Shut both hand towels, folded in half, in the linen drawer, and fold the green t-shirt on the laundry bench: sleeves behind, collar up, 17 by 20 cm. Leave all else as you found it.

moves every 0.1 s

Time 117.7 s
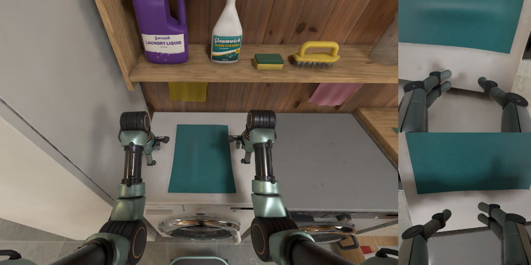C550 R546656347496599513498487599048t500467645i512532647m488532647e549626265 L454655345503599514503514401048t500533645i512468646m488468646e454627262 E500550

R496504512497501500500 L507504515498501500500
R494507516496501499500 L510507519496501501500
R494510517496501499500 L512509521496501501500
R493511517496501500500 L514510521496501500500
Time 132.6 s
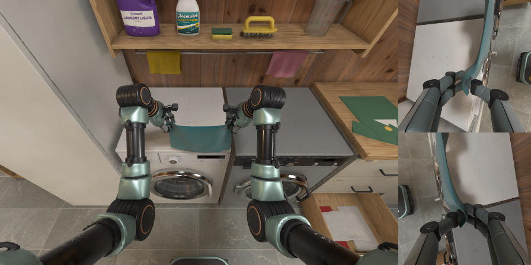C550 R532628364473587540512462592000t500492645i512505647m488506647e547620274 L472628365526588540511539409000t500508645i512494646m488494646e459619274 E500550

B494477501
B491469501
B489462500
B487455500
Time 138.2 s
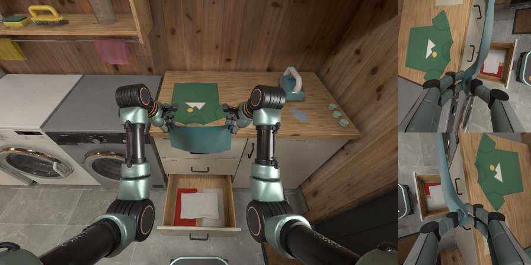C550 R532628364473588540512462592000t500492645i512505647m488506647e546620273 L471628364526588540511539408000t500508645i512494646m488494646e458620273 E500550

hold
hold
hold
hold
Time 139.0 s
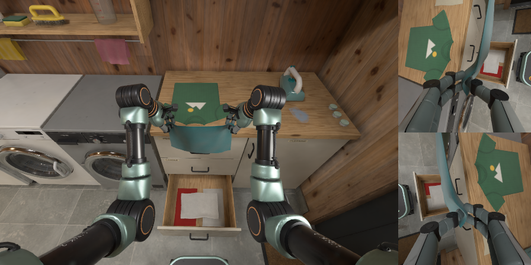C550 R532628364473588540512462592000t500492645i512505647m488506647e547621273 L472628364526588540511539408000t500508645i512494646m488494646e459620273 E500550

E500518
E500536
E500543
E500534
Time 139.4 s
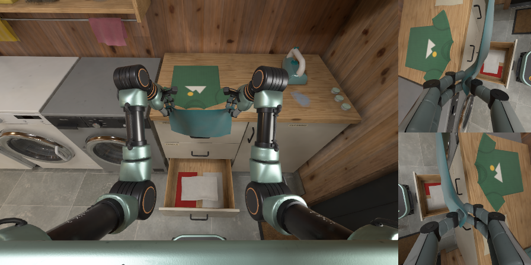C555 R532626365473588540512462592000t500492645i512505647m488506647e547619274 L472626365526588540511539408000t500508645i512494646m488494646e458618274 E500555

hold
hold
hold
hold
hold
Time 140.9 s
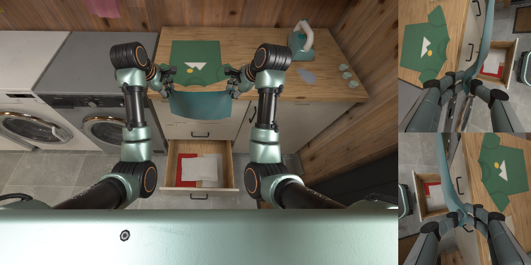C560 R532625366473588540512462592000t500492645i512505647m488506647e547618276 L472624366526588540511539408000t500508645i512494646m488494646e459617276 E500560

R500525499e501522499 L500525499e499522499
R500526499e501523499 L500526498e499523499
R500523498e501523501 L500523499e499523501
R500521499e500522501 L500520499e499522502
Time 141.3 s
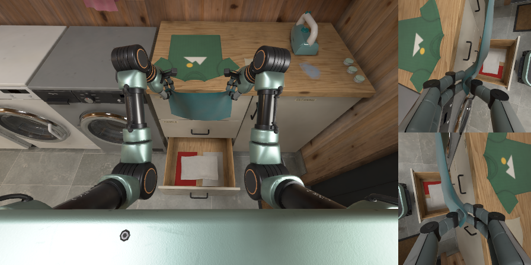C560 R532626366473588540511462592000t500492645i512505647m488506647e547617275 L472626366526588540511538408000t500508645i512494646m488494646e458616275 E500560

R500520499e500521501 L500520499e499521502
R500520499e501521501 L500521499e499521501
R500520499e501521501 L500520499e499521501
R500522499e501522501 L500521499e499522501
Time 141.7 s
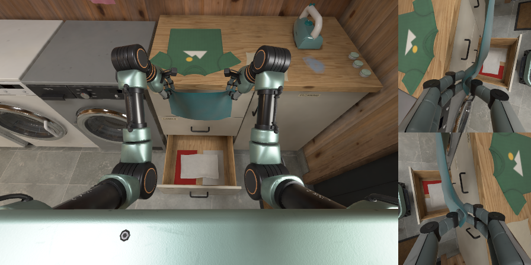C560 R532626366473588540512462592000t500492645i512505647m488506647e547617275 L472626366526588540511539408000t500508645i512494646m488494646e458616275 E500560

R500520499e500521501 L500520499e499521502
R500521499e500522501 L500521499e499521501
R500520499e500521501 L500520499e499521501
R500520498e500521501 L500520499e499521501
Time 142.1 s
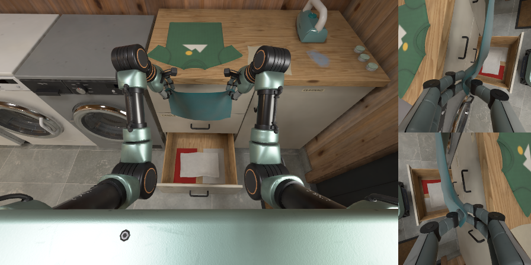C560 R532626366473588540512462592000t500492645i512505647m488506647e547617275 L472626366526588540511539408000t500508645i512494646m488494646e458616275 E500560

R500521498e501521501 L500521499e499521501
R500521499e501521501 L500521499e499521501
R500520499e501521501 L500520499e499521501
R500519499e500520502 L500519499e499521501
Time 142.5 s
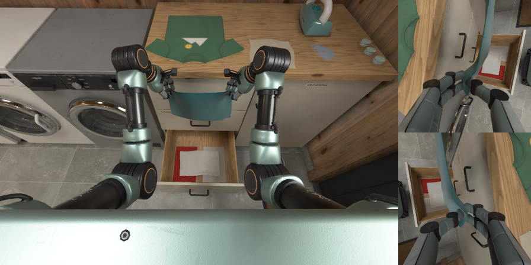C560 R532626366473588540512462592000t500492645i512505647m488506647e547617275 L472626367526588540511539408000t500508645i512494646m488494646e458616275 E500560

R500520499e500521501 L500519499e499521501
R500520499e500521501 L500520499e499521501
R500519499e500521502 L500519499e499521501
R500520499e501521501 L500521499e499521501
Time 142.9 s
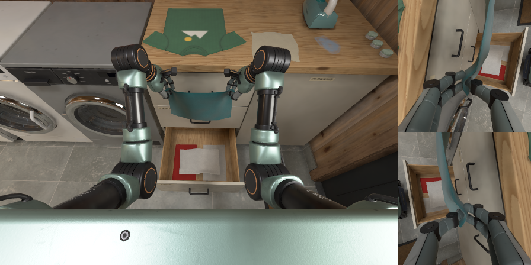C560 R532626366473588540512462592000t500492645i512505647m488506647e547618275 L472626367526588540511539408000t500508645i512494646m488494646e458617275 E500560

R500521499e500521501 L500521499e499521501
R500520499e500521501 L500520499e499521501
R500520499e500521501 L500520499e499521501
R500522499e501522501 L500522498e499522500
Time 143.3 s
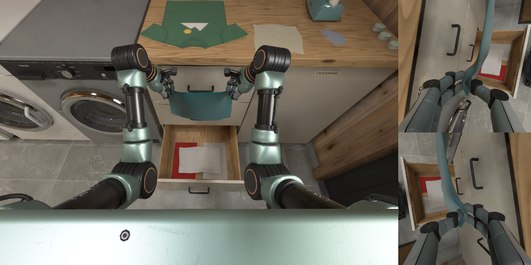C560 R532626366473588540512462592000t500492645i512505647m488506647e547617275 L472626367526588540511539408000t500508645i512494646m488494646e458616275 E500560

R500520499e501521501 L500520499e499521501
R500520499e500521501 L500519499e499521501
R500521499e500522501 L500521499e499522501
R500521499e500522501 L500521499e499522501
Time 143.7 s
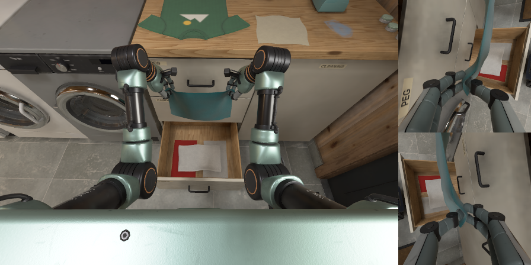C560 R532626366473588540512462592000t500492645i512505647m488506647e547617275 L472626367526588540511539408000t500508645i512494646m488494646e458616275 E500560

R500521499e501522501 L500521499e499522501
R500521499e501522501 L500522499e499522501
R500521499e501522501 L500522499e499522500
R500520499e500521501 L500520499e499521501
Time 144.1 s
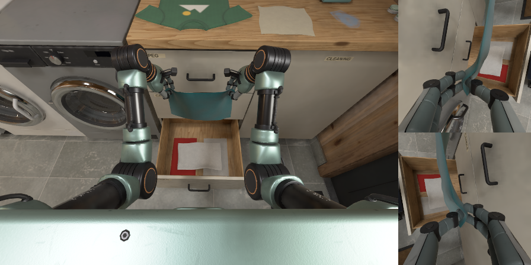C560 R532626366473588540512462592000t500492645i512505647m488506647e547617275 L472626367526588540511539408000t500508645i512494646m488494646e458616275 E500560

R500521499e500521501 L500520499e499521501
R500519499e500520501 L500519499e499520501
R500519499e500520501 L500519499e499520501
R500518500e500520502 L500519499e499520501
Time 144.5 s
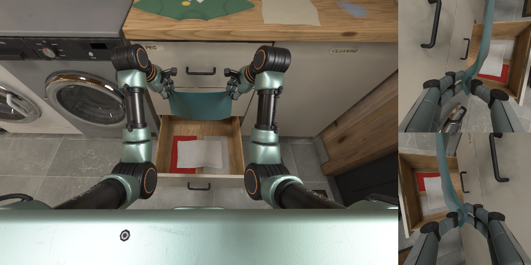C560 R532626366473588540512462592000t500492645i512505647m488506647e547617275 L472626366526588540511539408000t500508645i512494646m488494646e458616275 E500560

R500518500e500520502 L500518499e499520502
R500514499e500519503 L500514500e500519504
R500511499e500515503 L500510499e500515503
R500507499e500510502 L500507499e499510502
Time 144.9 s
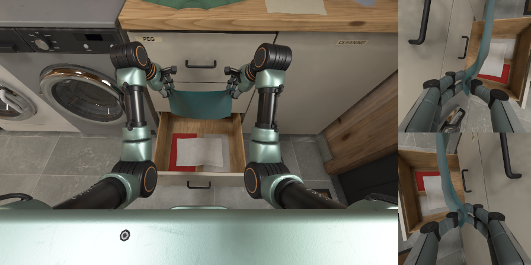C560 R532624366473588540512462592000t500492645i512505647m488506647e547617276 L472624367526588540511539408000t500508645i512494646m488494646e459616276 E500560

R500504499 L500504499
hold
hold
hold
hold
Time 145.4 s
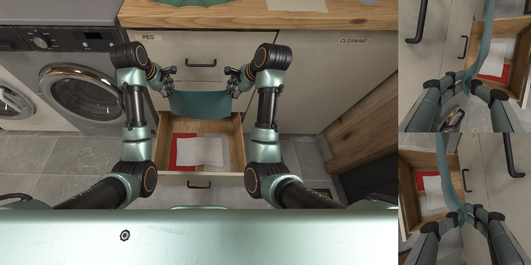C560 R532624366473588540512462592000t500492645i512505647m488506647e547617276 L472624367526588540511539408000t500508645i512494646m488494646e459616276 E500560

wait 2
R500502499 L500502499
R500506499e500507501 L500507499e499508501
R500513499e500514502 L500513499e499515501
R500518500e500520502 L500518499e499520502
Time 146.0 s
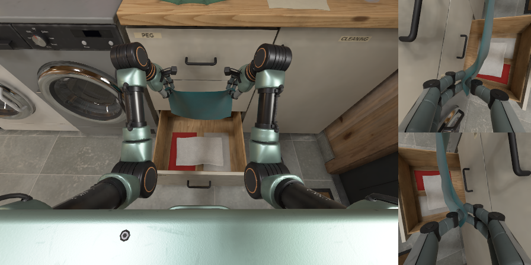C560 R532625366473588540512462592000t500492645i512505647m488506647e547617276 L472625367526588540511539408000t500508645i512494646m488494646e458616276 E500560

R500523500e501522500 L500522500e499522500
R500525499e501523498 L500526499e499523498
R500526499e501523498 L500526499e499523498
R500523499e500522500 L500523499e499522500
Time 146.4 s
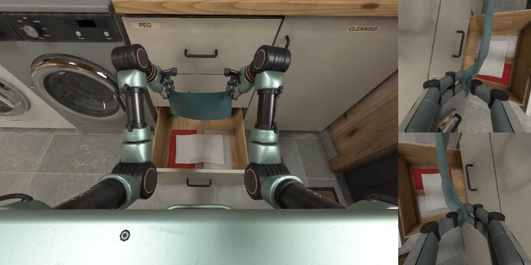C560 R532626366473588540512462592000t500492645i512505647m488506647e547617276 L472626367526588540511538408000t500508645i512494646m488494646e458616275 E500560

R500521499e500522500 L500520500e499521501
R500519499e500521501 L500519499e499521501
R500520499e500521501 L500520499e499522501
R500520500e500521501 L500521499e499522501
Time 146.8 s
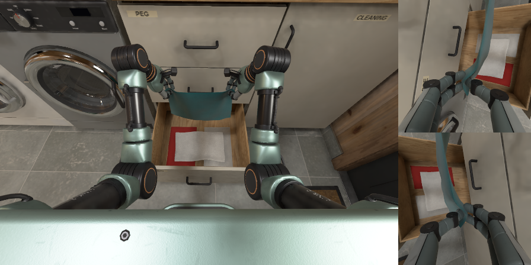C560 R532626366473588540512462592000t500492645i512505647m488506647e547617276 L472626367526588540511539408000t500508645i512494646m488494646e458616275 E500560

R500521500e500521501 L500521500e499521501
R500521499e500521501 L500521500e499521501
R500520499e500521500 L500519499e499521501
R500519499e500521501 L500518499e500521501
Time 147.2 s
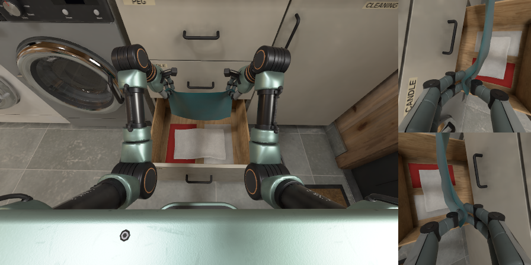C560 R532626366473588540512462592000t500492645i512505647m488506647e547617275 L472626367526588540511539408000t500508645i512494646m488494646e458616275 E500560

R500520499e500522501 L500520499e500522501
R500520500e500521501 L500521500e499522501
R500521500e500522501 L500522499e499522500
R500518500e500521502 L500518499e499521502
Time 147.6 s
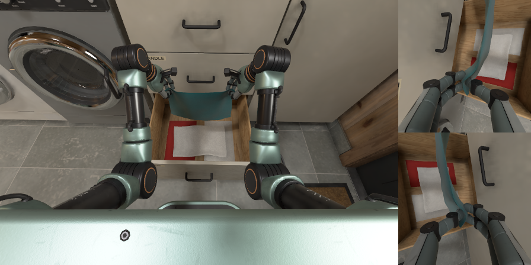C560 R532626366473588540512462592000t500492645i512505647m488506647e547617276 L472626367526588540511539408000t500508645i512494646m488494646e458616275 E500560

R500513499e500519503 L500513499e500519504
R500507499e500512503 L500506500e500511503
hold
L500499499
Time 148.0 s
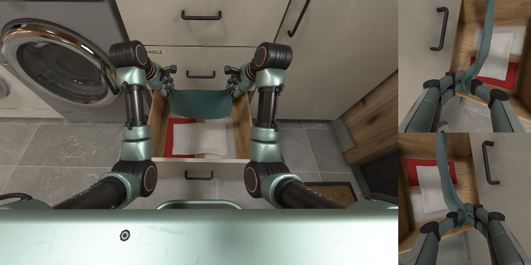C560 R532624366473588540512462592000t500492645i512505647m488506647e547616276 L472624367526588540511539408000t500508645i512494646m488494646e459615276 E500560

hold
hold
hold
hold
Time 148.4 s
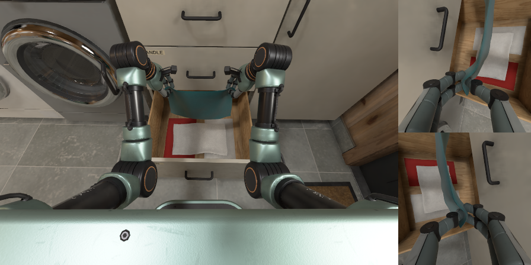C560 R532624366473588540512462592000t500492645i512505647m488506647e547617276 L472624367526588540511539408000t500508645i512494646m488494646e459616276 E500560

hold
R500506503 L499506503
R501513507501500499500 L499513508501500501500
R501518510501501498500 L499518511501500502500
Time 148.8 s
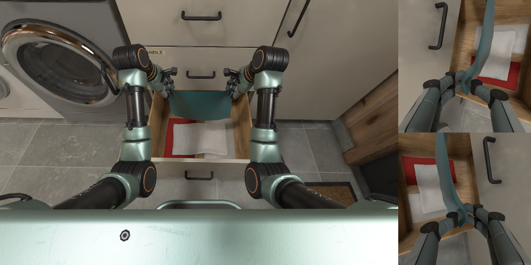C560 R532628368474588541511461591000t500492645i512505647m488506647e547617276 L472628369526588541511539409000t500508645i512494646m488494646e458616276 E500560

R501519511501501498500 L499519511501500502500
R500521512502501497500 L498521512502500502500
R501523513502501497500 L498524513502500502500
R501524513502501498500 L499525514502500502500
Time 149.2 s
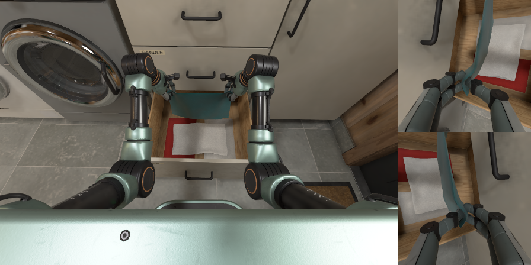C560 R532636373477588542511459591000t500492645i512505647m488506647e547617276 L471636374523588542510541409000t500508645i512494646m488494646e457616276 E500560

R502525514502501498500 L499525515502500502500
R501526514502501497500 L499525514502500502500
R501525514 L499526514501500502500
R501525514501500498500 L499525514501500502500
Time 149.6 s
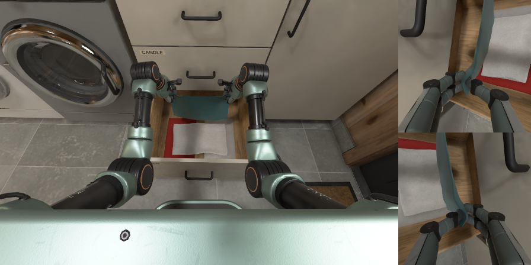C560 R532647379481588544511458590000t500492645i512505647m488506647e547617277 L471647380521588543508542410000t500508645i512494646m488494646e456615277 E500560

R502524513 L499524514501500502500
R501522512500500498500 L499522512
R501520511 L499521511500500501500
R501518510 L499518510500500502500
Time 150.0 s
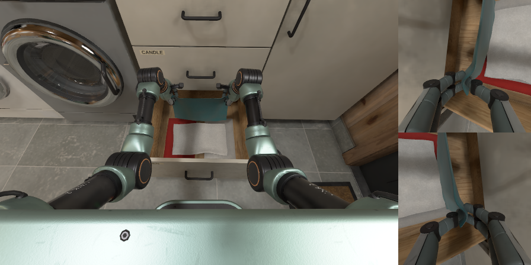C560 R533657385483588544510458590000t500492645i512505647m488506647e549614280 L471657385519588543508543410000t500508645i512494646m488494646e455613281 E500560

R501515508501500499500 L499515509
R501508505 L500508505
hold
hold
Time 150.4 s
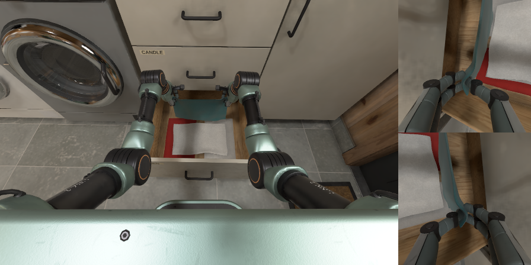C560 R533662387483588544509457590000t500492645i512505647m488506647e549613282 L471662388518588543507543410000t500508645i512494646m488494646e454612283 E500560

hold
hold
hold
hold
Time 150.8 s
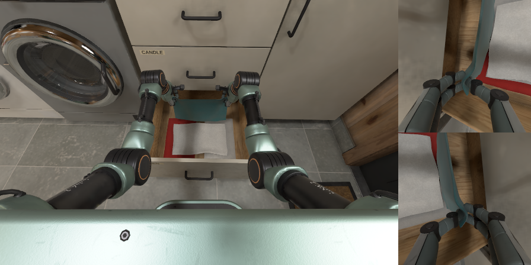C560 R533662387483588544509457590000t500492645i512505647m488506647e549613282 L471662388518588543507543410000t500508645i512494646m488494646e454612283 E500560

hold
hold
hold
hold
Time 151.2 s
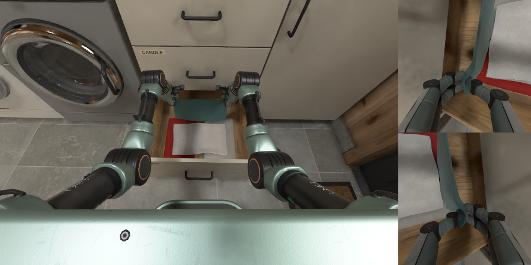C560 R533662387483588544509457590000t500492645i512505647m488506647e549613282 L471662388518588543507543410000t500508645i512494646m488494646e454612283 E500560

hold
hold
hold
hold
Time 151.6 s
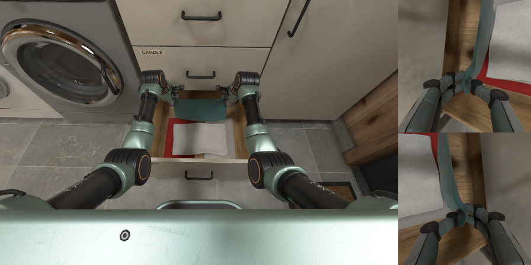C560 R533662387483588544509457590000t500492645i512505647m488506647e549613282 L471662388518588543507543410000t500508645i512494646m488494646e454612283 E500560

hold
hold
hold
hold
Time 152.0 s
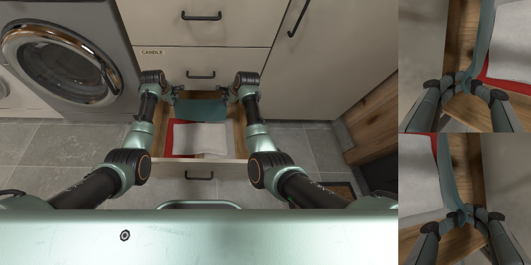C560 R533662387483588544509457590000t500492645i512505647m488506647e549613282 L471662387518588543507543410000t500508645i512494646m488494646e454612283 E500560

hold
hold
hold
hold
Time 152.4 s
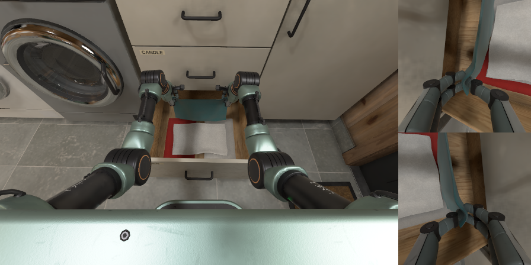C560 R533662387483588544509457590000t500492645i512505647m488506647e549613282 L471662387518588543507543410000t500508645i512494646m488494646e454612283 E500560

hold
hold
hold
hold
hold
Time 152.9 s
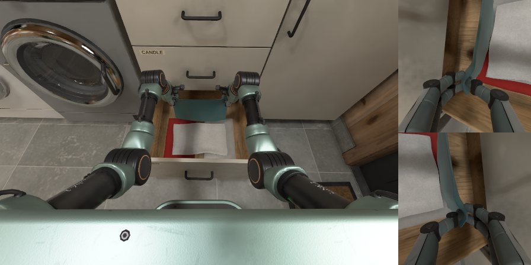C560 R533662387483588544509457590000t500492645i512505647m488506647e549613282 L471662387518588543507543410000t500508645i512494646m488494646e454612283 E500560

R501505499499500500500 L499504499
R501511498498500499500 L499511498499500501500
R501515496498500499500 L499515497
R501514495498500499500 L499514495498500501500
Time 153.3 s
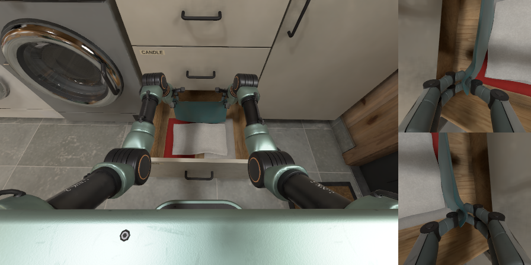C560 R533666386484589542509459591000t500492645i512505647m488506646e549613282 L471666387517589542507542409000t500508645i512494646m488494646e454612283 E500560

R501514492498499499500 L499514492498500501500
R501513489497499499500 L499512489497500501500
R501513484497499500500 L499512484497501500500
R501511481497500500500 L499511481497501500500
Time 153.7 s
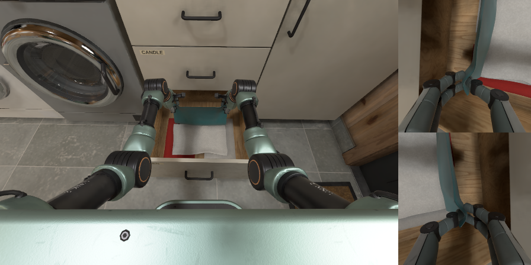C560 R533672383485591539508462592000t500492645i512505647m488506646e549615280 L471671384516591539506539408000t500508645i512494646m488494646e454613281 E500560

R501511478497500500500 L499511478497501500500
R500511476496499500500 L499511477496500500500
R500513477495499500500 L499513478496501500500
R500514479495499500500 L499514480496501501500
